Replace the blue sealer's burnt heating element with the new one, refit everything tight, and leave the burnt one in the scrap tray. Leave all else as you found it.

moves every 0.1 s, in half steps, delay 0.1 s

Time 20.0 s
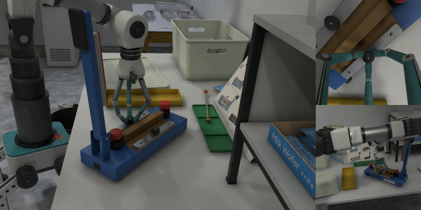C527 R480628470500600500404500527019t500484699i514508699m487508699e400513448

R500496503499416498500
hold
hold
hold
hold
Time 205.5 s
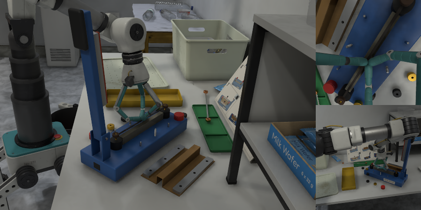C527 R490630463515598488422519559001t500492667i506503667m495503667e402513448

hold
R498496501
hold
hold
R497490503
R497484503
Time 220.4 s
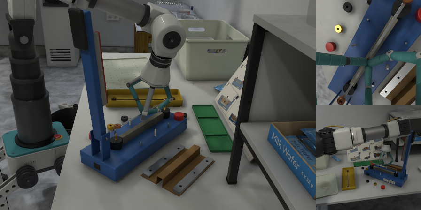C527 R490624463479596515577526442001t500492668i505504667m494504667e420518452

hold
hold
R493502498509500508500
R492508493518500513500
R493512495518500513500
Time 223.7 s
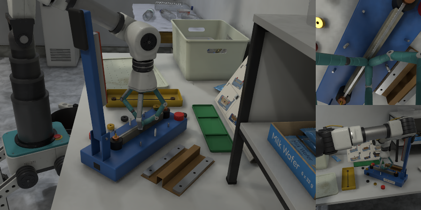C527 R490633461501600502580500440001t500492667i505504668m494504668e409515449

Rt500501499i499499499m501499499
Rt500499500i499500500m501500500
Ri501501500m499501500
Rt500498500i502501500m498501500
Rt500497500i503501500m497501500
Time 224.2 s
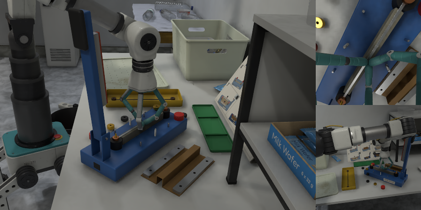C527 R490633461501600502580500440003t500492667i506505668m494505668e409515449

Rt500497500i503502500m497502500
Rt500496500i505503500m495503500
Ri504502500m496502500
hold
hold
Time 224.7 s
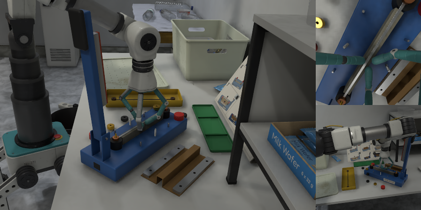C527 R490633461501600502580500440016t500486667i512508668m488508668e409515449

R498490504498500501500
R498476507496502501500
R501460517496494501500
R504446533496478501500
R505440547498464501500
R505436557498454501500
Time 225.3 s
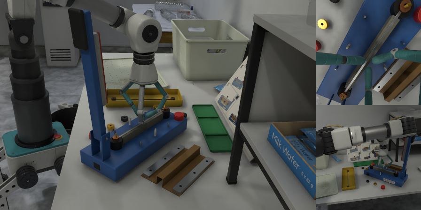C527 R491627464501600500583499445016t500486667i512508668m488508668e408514449

R506436562498450501500
R507434563500448500500e510502502
R507444553500456500500e506506501
R505462535
hold
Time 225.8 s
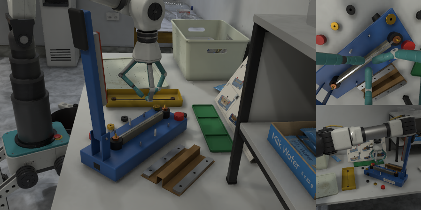C527 R493616475501600499596499474016t500486667i512508668m488508668e408513449

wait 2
R497498503
Rt500499501
Rt500490511i508504510m492504510
Rt500465527i529516526m471516526
Rt500438530i554531530m447531530
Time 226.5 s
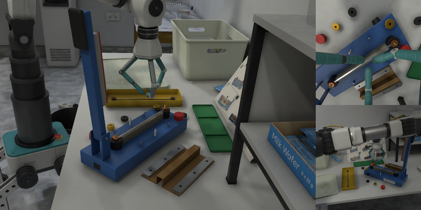C527 R493614476501600499597499477021t500483671i514509671m485509671e408513449

Rt500439517i558533517m442533517
Rt500465504
Rt500483499i516509499m484509499
hold
Ri501501500m499501500
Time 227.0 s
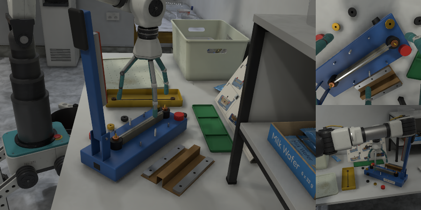C527 R493614476501600499597499477175t500408700i582547700m418547700e408513449

R498496501500498500500t500502500i497499500m503499500
R499496506500492500500t500509500i492496500m507496500
R503496510500486500500t500511500i490494500m510494500
R504496515500480500500t500511500i491494500m509494500
R505496519500478500500t500511500i491494500m509495500
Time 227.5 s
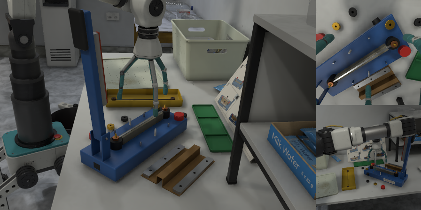C527 R493614477501600499598499480161t500413700i575544700m424544700e409513449

R505496519500476500500t500510500i491495500m509495500
R505496519500476500500t500510499i491495499m509495499
R505494519500476500500t500510500i491495500m509495500
R505494519500476500500t500511500i490494500m510494500
R504494517500476500500t500512500i489494500m511494500
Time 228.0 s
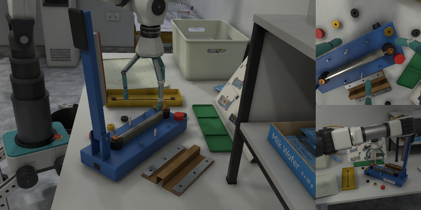C527 R495614480500600500600500495126t500431700i560535699m440535699e411513450

R504496517500476500500t500511500i490494500m510494500
R504496517500476500500t500511500i490494500m510494500
R504496517500476500500t500512500i490494500m510494500
R504496517500478500500t500512500i490494500m510494500
R504496517500478500500t500512500i490494500m510494500
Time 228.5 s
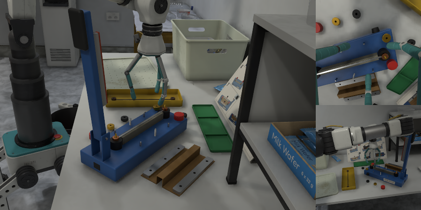C527 R496613483500600500599500512087t500451700i544525700m456525700e413514450

R504494517500478500500t500512500i489494500m510494500
R505494516500476500500t500512500i489494500m511494500
R505494516500476500500t500513500i489494500m511494500
R507496518500476500500t500506500i495497500m510495500
R505496519500476500500t500504500i495497500m505497500e513510503
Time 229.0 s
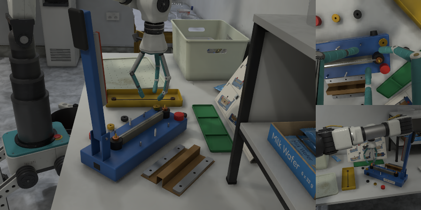C527 R497613487500600500596500527047t500471700i527515700m473515700e416514451

R505496519500476500500t500504499i496498499m503498499
R504496517499476498500t500506499i494497499m504498499
R504494517499476498500t500501500i499499500m502499500
R504494517499476498500t500498501m499500501
R504494517500476500500
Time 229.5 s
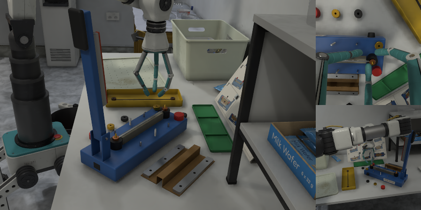C527 R499613490500600500591500542031t500479699i520511699m481511699e418515451

R504496517500478500500i501501500
R504496517500478500500
R504496517500476500500
R505494519500476500500
R504496517500476500500
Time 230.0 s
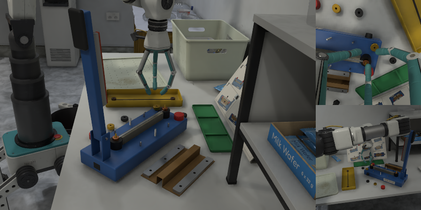C527 R500612493501600499583500556035t500476700i521512699m479512700e420515452

R505498516500476500500
R504500515500476500500
R503504513500476500500
R502508512500476500500
R499512508500478500500
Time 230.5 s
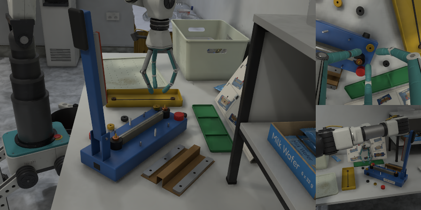C527 R501613496500600500572500569035t500476700i521512699m479512700e423516453

R499516506500478500500
R498518504500478500500
R500522503500476500500
R498524501500476500500
R498526501500476500500
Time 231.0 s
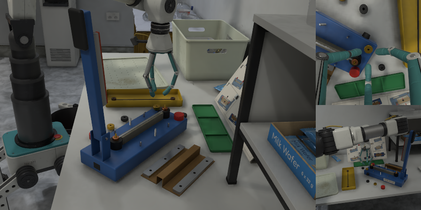C527 R502616497500600500561500579035t500476700i521512699m479512700e425516453

R497526503499478498500
R497518503499484498500
hold
R497502500500496500500
R497498500
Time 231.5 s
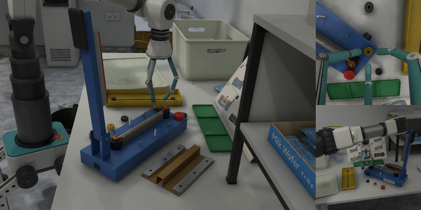C527 R502621497500600499550500587035t500476700i521512699m479512700e426516454

hold
hold
R498518501
R498540501
R498552501
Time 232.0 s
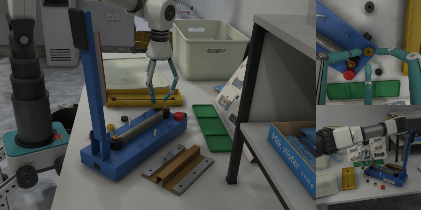C527 R502622497500600499549500587035t500476700i521512699m479512700e427517454

R497548500
R497530503502500499500
R496516501
hold
hold
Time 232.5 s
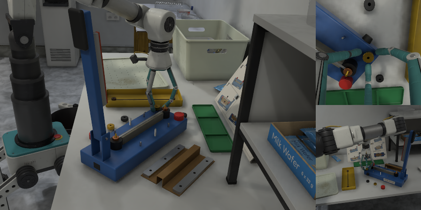C527 R502630497500600500549500587035t500476700i521512699m479512700e429517455

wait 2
Rt500506500i496498501m505497500
Ri496498501
Rt500506500i496497500m505497500
Rt500506500i494497500m505497500
Rt500506500i495497500m505497500
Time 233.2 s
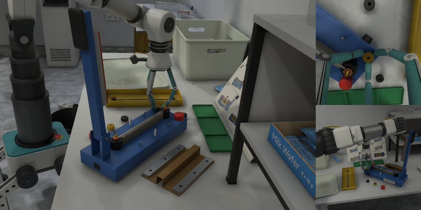C527 R502630497500600500549500587025t500482700i518510700m484509700e429517455

Rt500501499i499499499m501500499
Rt500505497i494496497m507497497
Rt500510496i488493495m512493495
Rt500512496i484491494m515491494
hold
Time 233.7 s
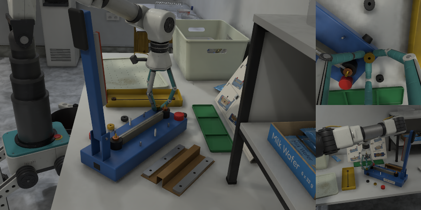C527 R502630497500600500549500587019t500486699i515509699m486508699e429517455

hold
Rm514491495
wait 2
R498482501500486500500e495506497
R498466501500472500500
R498452501500460500500
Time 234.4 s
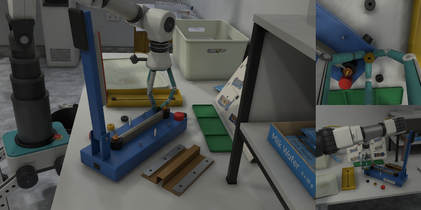C527 R502629497500600500547500589018t500486699i515509699m487508699e429518455

R496450501500456500500
R497448500500454500500
R499448496500454500500
R502450490500454500500
R506454485498454501500
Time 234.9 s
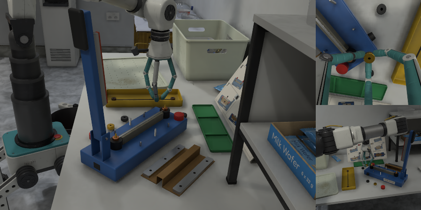C527 R502620497500600500518500598018t500486699i515509699m487508699e426517454

R512464480498454501500
R516474472500454500500
R519484466500456500500
R520492461500456500500
R521502462499456498500
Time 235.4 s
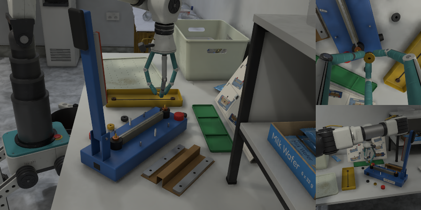C527 R505615492500600500487500599018t500486699i515509699m487508699e425516453

R519512466499456498500
R512512477499468498500
hold
hold
Rt500510497i484492494m514490494
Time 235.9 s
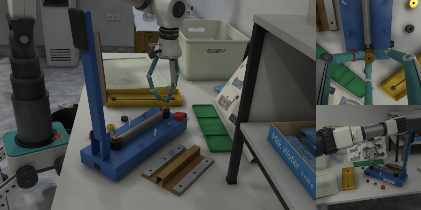C527 R508617486500600500465500594018t500486699i515509699m487508699e426516454

hold
hold
R499504498500498500500
R499510498
R499516498
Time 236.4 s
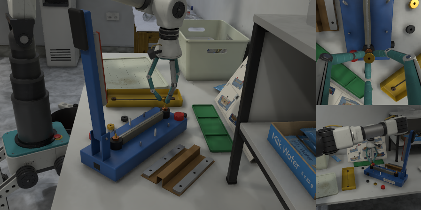C527 R508617486500600500465500594018t500486699i514509699m486507699e426516454

R500516500
R497514500i486491495m515492495
R498512501
R498512501
R498510501
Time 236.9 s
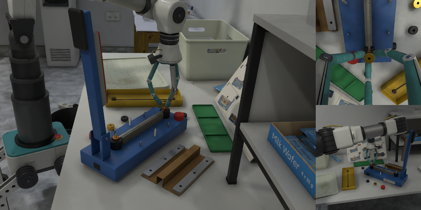C527 R509621486500600500464500593018t500486699i515509699m486508699e427516454

hold
hold
hold
R497498500500520500500e500508500
R497498500500544500500
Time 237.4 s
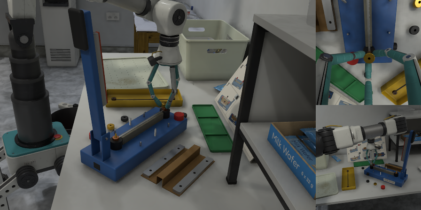C527 R509622486500600500464500593018t500486699i515509699m486508699e427516454

R496498501500580500500
R494498499500610500500
R494500499500630500500i484493494m514490494
R494500499500640500500e499506498
R496498501500644500500
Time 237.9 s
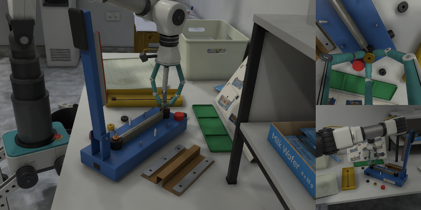C527 R508622486500600500524500597018t500486699i515508699m487508699e427517454

R496498501500646500500
R496498501500646500500
R494498502502646499500
R495498504502646499500
R497498503502646499500e504502502
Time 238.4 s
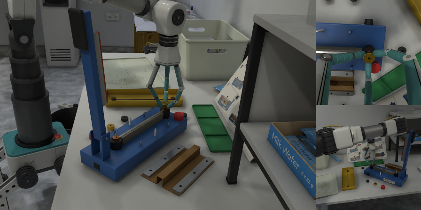C527 R508622486500600500594500534018t500486699i515509699m487508699e427517454

R497498503501646502500
R497498503501646502500
R497498503500646500500e503510500
R498498504500646500500
R498498504500646500500
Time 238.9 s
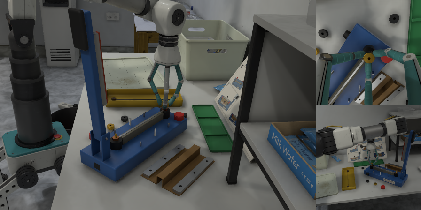C527 R508622486500600500580500440018t500486699i515509699m487508699e427517454

R500500503500646500500
R500498503500646500500
R500498503500646500500
R500498503500646500500
R498498501500640500500e503508500
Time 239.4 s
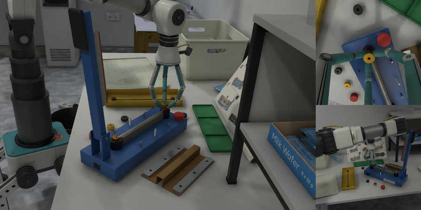C527 R508622487500600500494500400018t500486699i515508699m487508699e427518454

R498498501500602500500
R498498501500560500500
hold
hold
Ri484493495m514489494
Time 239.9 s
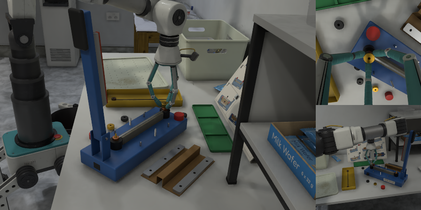C527 R508622487500600500443500418018t500486699i515508699m487508699e427518454

hold
R498498501500498500500t500505499i492497498m507495498
R498498501500494500500t500501500i500499500m500501500
R498498501500468500500t500499500i501500500m499501500
R497498500499426498500t500498500i501501500m499501500
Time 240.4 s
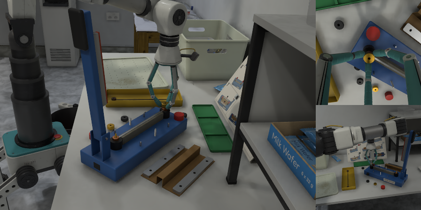C527 R508622487500600500444500417021t500485699i516509699m485508700e427518454

R497498500500388497500t500498500i502501500m499501500
R496498501502364499500t500497500i502501500m499501500
R497496500500354500500t500497500m498502500
R498496501500350500500t500497500e504502502
R497496500500350500500t500498500m498501500
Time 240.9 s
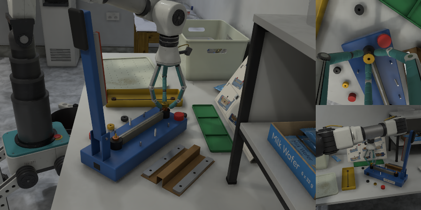C527 R508622487500600500518500402028t500481699i518511700m483510700e427517454

R496496501500350500500t500498500
R497496500500350500500
R498496501500350500500e503504500
R498498501500350500500i501500500
R498496501500350500500
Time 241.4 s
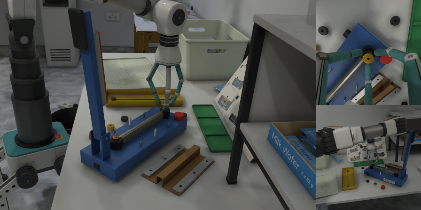C527 R508622486500600500593500463030t500478699i518511700m481511700e427517454

R497496500502350499500
R496496501500350500500
R496496501500350500500e500502500
R497496503499348498500
R498496501499348498500
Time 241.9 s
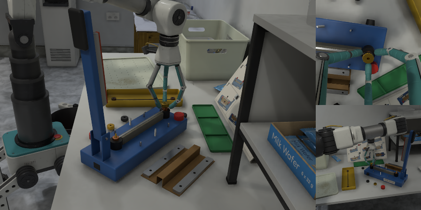C527 R508622486500600500581500559031t500478699i519511700m481511700e427517454

R498496501502350499500
R497496500500350500500
R497498500500350500500e503506500
R497498500499350498500
R498496501499350498500
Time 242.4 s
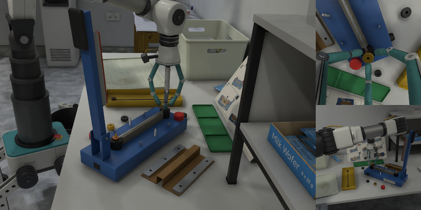C527 R508622486500600500492500600031t500478699i519511700m481511700e427517454

R497496500500350500500
R496496501500348500500
R497496500500348500500
R498496501500350500500e504500502
R497496500499350498500
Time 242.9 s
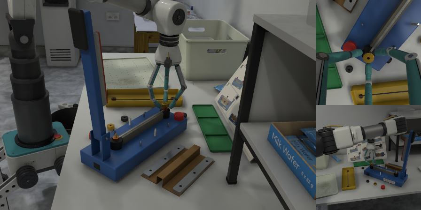C527 R508622486500600500411500545031t500478699i519511700m481511700e427517454

R498496501500350500500
R497496503502374499500
R496496501500416500500
hold
hold
